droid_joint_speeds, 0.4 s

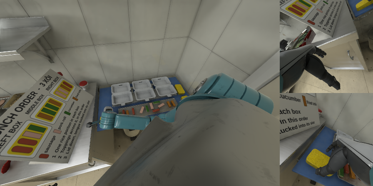R joints 12 12 -41 107 -20 -88 86, 433 -116 49, 17 19 -97, 76 -66 0, 46, tips 15 5 125, 16 88 125, 6 44 74. L joints -29 21 -8 135 -1 -65 23, 281 237 42, 0 0 -100, -100 0 0, 96, tips 15 12 123, 21 -106 124, 4 -106 125. Torso joints 425. Base. Head -48 49. Camera 86 -57 628, 44 -48 -76, -74 -67 0

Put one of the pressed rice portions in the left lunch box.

[0.04, 0.05, -0.08, -0.06, 0.04, 0.04, 0.11, 0.52, 0.000, 0.000, 0.000, 0.000, 0.000, 0.000, 0.000, 0.000, 0.000, 0.00, 0.00, 0.00, 0.01, 0.00, -0.01, 0.00, 0.00, 0.000, 0.000, 0.000, 0.000, 0.000, 0.000, 0.000, 0.000, 0.000, -0.002, 0.000, 0.000, 0.000, 0.00, 0.00]
